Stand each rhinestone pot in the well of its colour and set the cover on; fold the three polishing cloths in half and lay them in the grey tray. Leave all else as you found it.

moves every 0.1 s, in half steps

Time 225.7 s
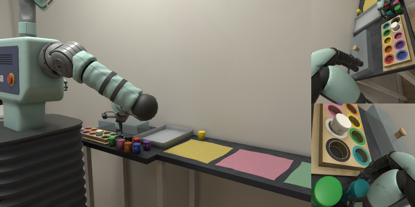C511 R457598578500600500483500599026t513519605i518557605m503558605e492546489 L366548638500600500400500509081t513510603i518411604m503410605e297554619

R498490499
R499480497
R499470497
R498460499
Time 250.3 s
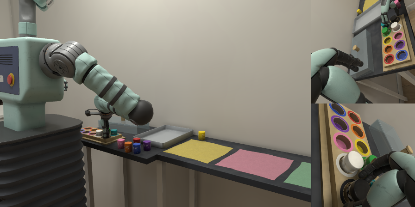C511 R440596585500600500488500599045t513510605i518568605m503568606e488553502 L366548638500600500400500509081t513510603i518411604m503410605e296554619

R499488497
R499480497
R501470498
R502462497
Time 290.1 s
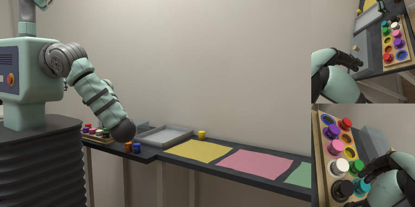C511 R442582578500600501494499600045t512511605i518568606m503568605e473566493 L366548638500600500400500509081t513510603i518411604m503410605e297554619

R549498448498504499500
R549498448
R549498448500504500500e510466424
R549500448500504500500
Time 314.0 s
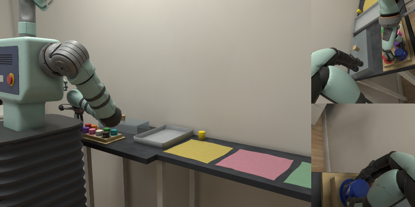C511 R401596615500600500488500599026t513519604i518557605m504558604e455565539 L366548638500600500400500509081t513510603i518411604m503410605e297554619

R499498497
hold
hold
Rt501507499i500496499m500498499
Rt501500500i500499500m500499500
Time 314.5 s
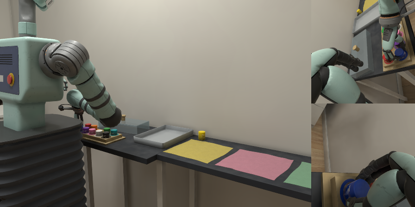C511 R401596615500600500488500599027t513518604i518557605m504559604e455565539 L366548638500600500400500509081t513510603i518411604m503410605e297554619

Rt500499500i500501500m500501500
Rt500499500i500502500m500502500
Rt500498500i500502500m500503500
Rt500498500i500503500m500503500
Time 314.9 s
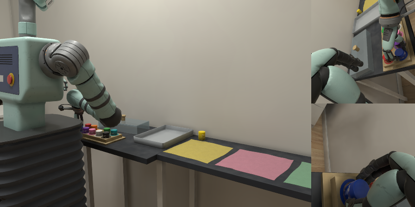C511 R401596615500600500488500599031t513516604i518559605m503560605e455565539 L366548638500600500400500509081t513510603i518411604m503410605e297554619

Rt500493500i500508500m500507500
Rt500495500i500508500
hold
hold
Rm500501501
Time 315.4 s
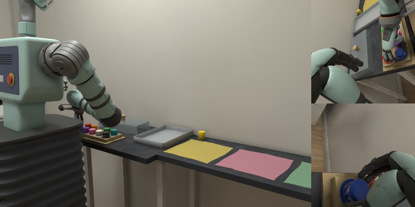C511 R401596615500600500488500599044t513511604i518568605m503568606e455565539 L366548638500600500400500509081t513510603i518411604m503410605e297554619

hold
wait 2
R501486498
R501474498
R499462497
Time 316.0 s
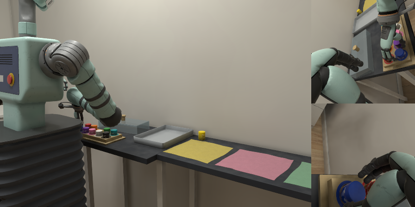C511 R401592615500600500488500599045t513511604i518568605m503568606e455565540 L366548638500600500400500509081t513510603i518411604m503410605e297554619

R502452497499502502500e504490514
R507442495
R516436493500506500500
R542446488500516500500
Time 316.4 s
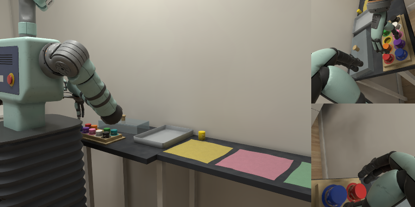C511 R403580615499600500492500600045t513511604i518568605m503568606e455563542 L366548638500600500400500509081t513510603i518411604m503410605e297554619

R569464480500524500500e537492485
R586482476500530500500e555486477
R590492476500532500500e544498465
R590496476498532499500e521514457
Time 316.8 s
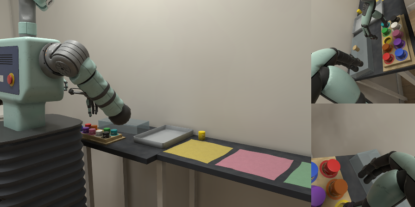C511 R422577610499600500515500599045t513511604i518568605m503568606e464562537 L366548638500600500400500509081t513510603i518411604m503410605e297554619

R590496476498532499500
R589496475499532497500
R591498475499532497500
R591498475500532500500
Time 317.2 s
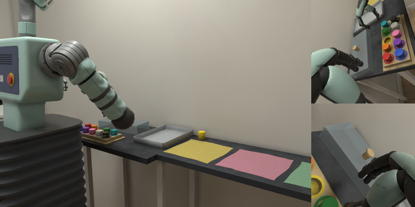C511 R440576606499600500535500594045t513511604i518568605m503568606e469564527 L366548638500600500400500509081t513510603i518411604m503410605e297554619

R591498475500532500500
R590496476499534497500
R590496476499534497500e522496471
R589496475500532500500e523492472
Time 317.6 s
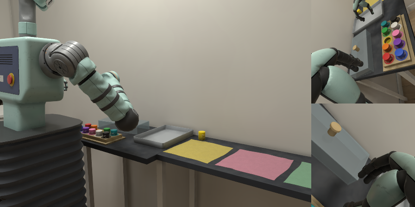C511 R462576600499600500560500580045t513511604i518568605m503568606e473564519 L366548638500600500400500509081t513510603i518411604m503410605e297554619

R589496475500532500500e520492474
R589496475498532499500
R590496476499532497500
R590496476501532498500
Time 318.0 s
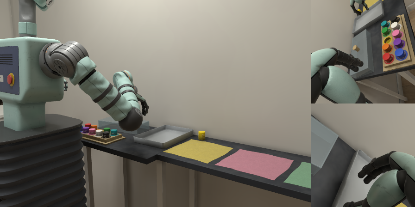C511 R482576596499600500578501563045t513511604i518568605m503568606e477562514 L366548638500600500400500509081t513510603i518411604m503410605e297554619

R589496475500532500500
R589496475500530500500
R589496475499530497500e522482490
R588494477499532497500
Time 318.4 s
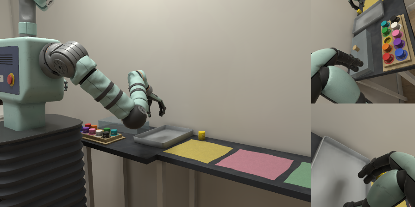C511 R502575591499600500590501543045t513511604i518568605m503568606e481559511 L366548638500600500400500509081t513510603i518411604m503410605e297554619

R590494476501532498500
R589496475501532498500
R589496475499532497500
R588496477498530499500
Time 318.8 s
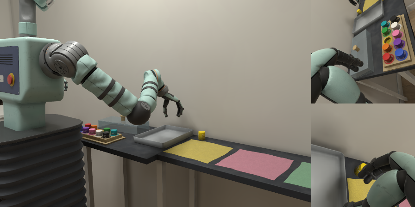C511 R520575586499600500597501523045t513511604i518568605m503568606e485555511 L366548638500600500400500509081t513510603i518411604m503410605e296554619

R588500480500530500500e522472510
R587510486501528498500e521468515
R586520492501526498500e517470522
R575526498499520497500e514472527
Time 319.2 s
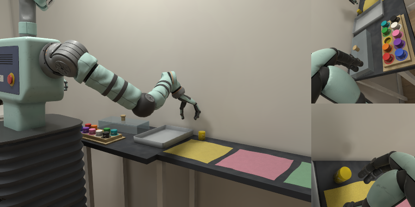C511 R542579583498600500600502499045t513511604i518568605m503568606e489549515 L366548638500600500400500509081t513510603i518411604m503410605e297554619

R563530502499514497500
R550528506502510497500
R538526506501508498500
R526522506
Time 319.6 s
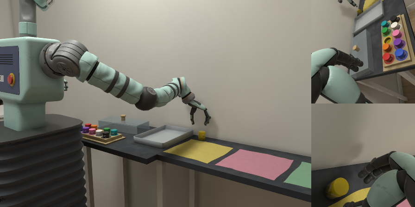C511 R553585585498600500600502491045t513511604i518568605m503568606e491544521 L366548638500600500400500509081t513510603i518411604m503410605e296554619

R518514506501502498500
R508506502
hold
hold
hold
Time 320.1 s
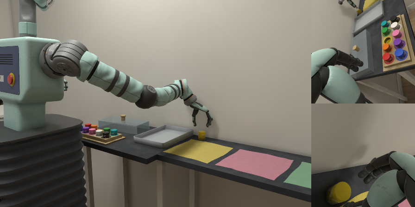C511 R554587586499600500600501490045t513511604i518568605m503568606e491543524 L366548638500600500400500509081t513510603i518411604m503410605e296554619

hold
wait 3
R499504502
R501510505501500498500
R503520506499500497500
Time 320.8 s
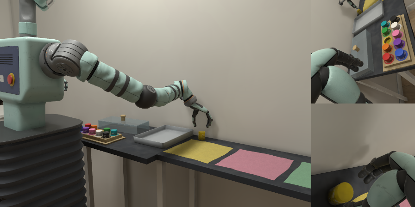C511 R554588586499600500600501491045t513511604i518568605m503568606e491543525 L366548638500600500400500509081t513510603i518411604m503410605e296554619

R501528505
R501530503
R500528500
R498524499
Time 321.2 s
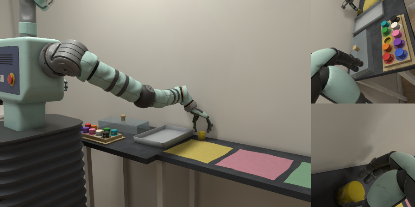C511 R555596587500600500600500490045t513511604i518568605m503568606e489543528 L366548638500600500400500509081t513510603i518411604m503410605e296554619

R498516499
R499506497
hold
hold
Rt500505500i499495500m500494500
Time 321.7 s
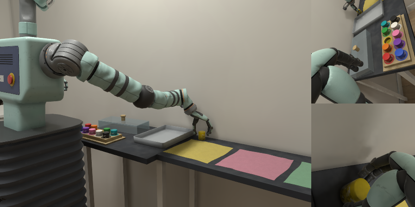C511 R555598588500600500600500491045t513511604i518568605m503568606e489543529 L366548638500600500400500509081t513510603i518411604m503410605e296554619

hold
Rt500505500i500495500m500494500
Rt500504500i500495500m500494500
Rt500504500i500495500m500494500
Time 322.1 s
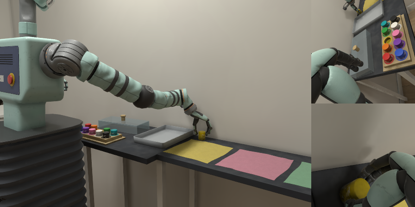C511 R555598587500600500600500490033t513516604i518562605m503561606e489543529 L366548638500600500400500509081t513510603i518411604m503410605e296554619

Rt500504500i500495500m500494500
Rt500499500i500495500m500499499
Rt500501500i500499500m500498499
Rt500507499i500497499m500497499
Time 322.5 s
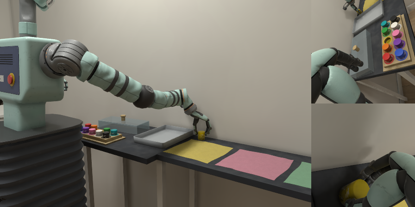C511 R555598587500600500600500490029t513516605i518558606m503558606e489543529 L366548638500600500400500509081t513510603i518411604m503410605e296554619

Rt501513498i500495499m500496499
Rt500511498
Rt500511498i500494499m500495499
hold
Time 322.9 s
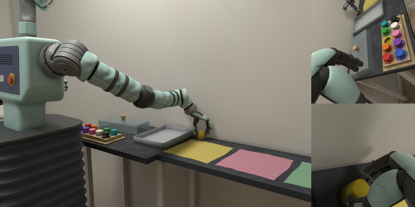C511 R555598587500600500600500490027t513518605i518557606m503558606e489543529 L366548638500600500400500509081t513510603i518411604m503410605e296554619

hold
R499488497
R498478496
R496466495
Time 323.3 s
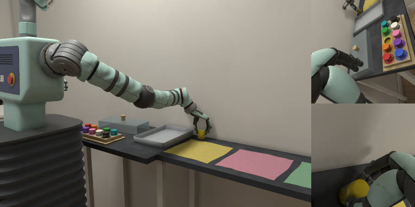C511 R555597587500600500600500491027t513518605i518557606m503558606e489543528 L366548638500600500400500509081t513510603i518411604m503410605e296554619

R494456494
R487448495502498501500
R475444492502496501500t501512497i499493498m501494498
R453448489500492500500t501513497e503516463
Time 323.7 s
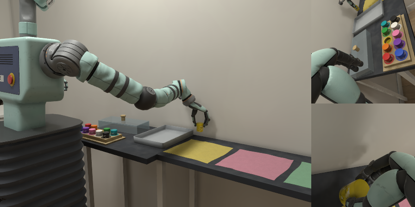C511 R552586586500600501600500492026t513518605i518557605m503557606e490544523 L366548638500600500400500509081t513510603i518411604m503410605e296554619

R432458486500488500500t501514497i499492498m501493498e496526456
R422466487500486500500e488532461
R417472491499482502500
R415478499499476502500
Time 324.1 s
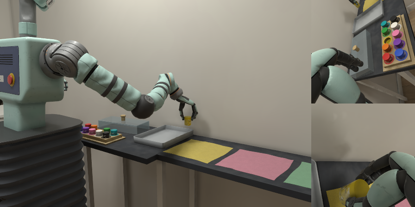C511 R538579584501600501600499501026t513518604i518557605m504557606e488551513 L366548638500600500400500509081t513510603i518411604m503410605e296554619

R415484506499472502500
R417492511499468502500
R418496517499466502500
R420498518499466502500e491510492
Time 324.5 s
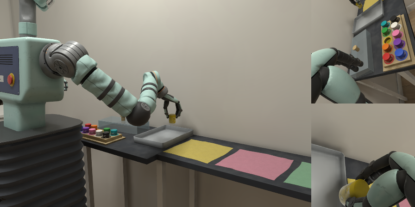C511 R518576587501600501596499527026t513518605i518557605m504557606e484556509 L366548638500600500400500509081t513510603i518411604m503410605e296554619

R422498519499464502500e494506494
R422498519499464502500e493508496
R422500519499464502500e493508500
R422500519499464502500
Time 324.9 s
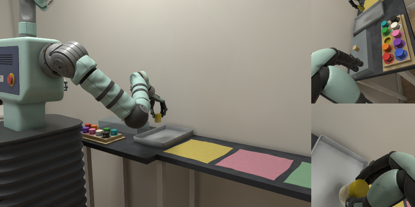C511 R501576591501600500586499551026t513518605i518557605m504557606e483558508 L366548638500600500400500509081t513510603i518411604m503410605e296554619

R422498519499464502500
R422498519501466503500
R424498518501466503500
R424498518500464500500
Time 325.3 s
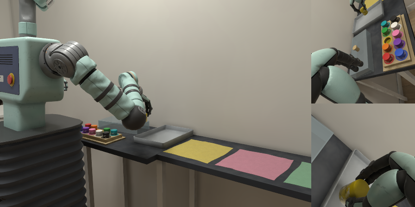C511 R484576595500600500569500572026t513518605i518557605m504557606e481560510 L366548638500600500400500509081t513510603i518411604m503410605e296554619

R423498517500464500500
R423498517501466503500t501513497i500493498m500494498
R424496518501466503500t501515497i500492498
R424496518500466500500
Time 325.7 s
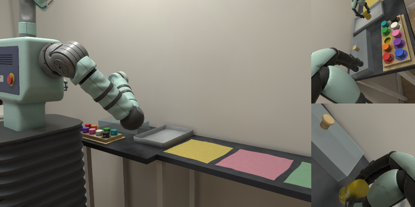C511 R469576599500600500551500586026t513518605i518557605m504557606e479561514 L366548638500600500400500509081t513510603i518411604m503410605e297554619

R424498518500464500500i499492498
R424496518502464501500
R425496517502466501500
R423496517499466502500
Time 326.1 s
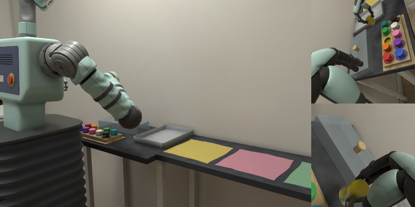C511 R450576604501600501523499597026t513518605i518557605m503557606e476561520 L366548638500600500400500509081t513510603i518411604m503410605e297554619

R424498518499466502500
R425500517502466501500
R428504516502466501500
R445520512499474502500
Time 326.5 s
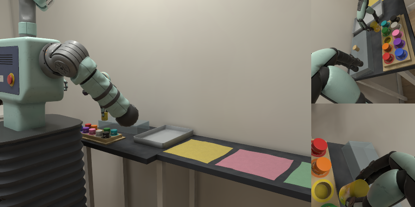C511 R433577609501600500496500600026t513518605i518557605m503557606e472561528 L366548638500600500400500509081t513510603i518411604m503410605e296554619

R464538507500482500500
R483544502
R497540498
R499532497t501512497i500493498
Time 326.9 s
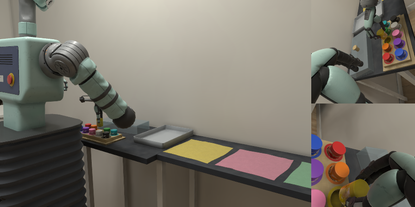C511 R428586610501600500488500599026t513518605i518557605m503557606e470563527 L366548638500600500400500509081t513510603i518411604m503410605e297554619

R501520498t501510498i500495499m500495498
R501508498
hold
R500498496
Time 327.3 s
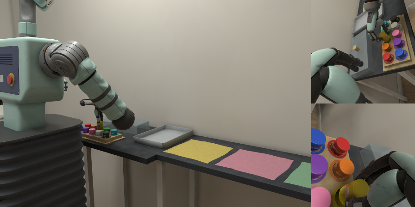C511 R428590610501600500488500599026t514518605i518557605m503557606e469564526 L366548638500600500400500509081t513510603i518411604m503410605e297554619

hold
hold
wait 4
R501498498
R503500499499498502500
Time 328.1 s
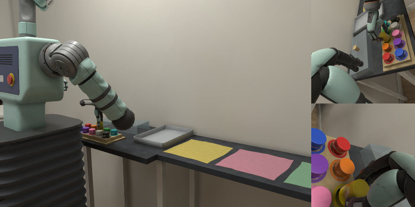C511 R428590610501600500488500599026t514518605i518557605m503557606e469564526 L366548638500600500400500509081t513510603i518411604m503410605e297554619

R503502499
R501504498
R501506498
R501508498t499510498
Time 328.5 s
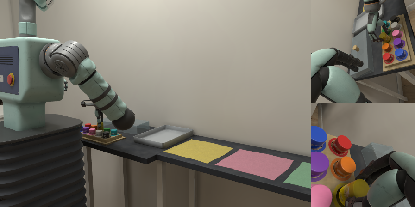C511 R428591610500600500488500599026t514518605i518557605m503557606e469564526 L366548638500600500400500509081t513510603i518411604m503410605e297554619

R499508497
R499506497
R501504498
R501506498
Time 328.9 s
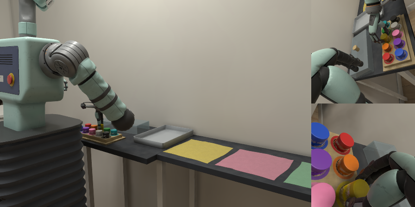C511 R428593610500600500488500599026t513518605i518557605m503557606e469565525 L366548638500600500400500509081t513510603i518411604m503410605e297554619

R500506496
R499506497
R501506498
R501504498
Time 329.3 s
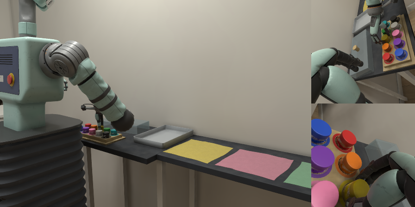C511 R428596610500600500488500599026t513518605i518557605m503557606e468565524 L366548638500600500400500509081t513510603i518411604m503410605e297554619

hold
R499498497
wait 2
Rt500508499i499496499m500496499
Rt500503500i500499500m500499500
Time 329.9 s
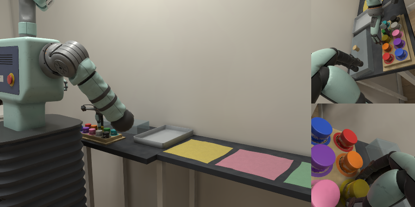C511 R428596610500600500488500599027t513518605i518557605m503557606e468565524 L366548638500600500400500509081t513510603i518411604m503410605e297554619

Rt500499500i500501500m500501500
Rt500499500m500501500
Rt500498500i500502500m500502500
Rt500498500i500503500m500503500
Rt500495500i500507500m500507500
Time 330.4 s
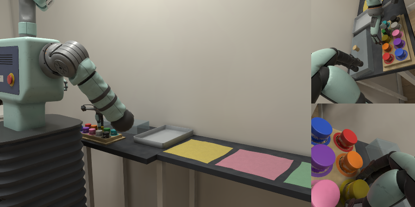C511 R428596610500600500488500599032t513515605i518559606m503560606e468565524 L366548638500600500400500509081t513510603i518411604m503410605e297554619

Rt500494500i500509500m500509500
Rt500496499m500507499
hold
hold
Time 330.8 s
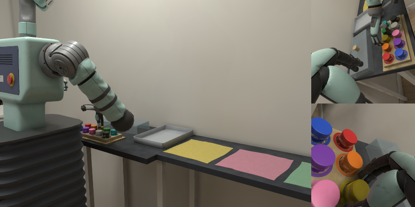C511 R428596610500600500488500599045t513510604i518568606m503569605e468565524 L366548638500600500400500509081t513510603i518411604m503410605e297554619

hold
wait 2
R501488498t500500501
R501476498
R499466497
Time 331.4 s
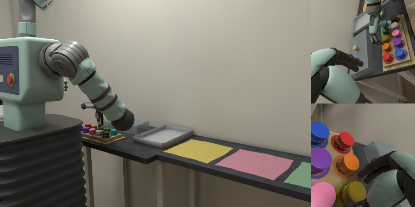C511 R428593610500600500488500599046t513510605i518568606m503569605e469565525 L366548638500600500400500509081t513510603i518411604m503410605e297554619

R501456498500502500500
R507448504
R514444515
R527456532500502500500
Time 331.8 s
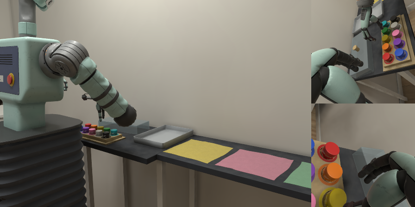C511 R431582613500600500489500599045t513510605i518568606m503569605e471562529 L366548638500600500400500509081t513510603i518411604m503410605e297554619

R540472547
R545482554500502500500
R544486556
R545488554503502499500
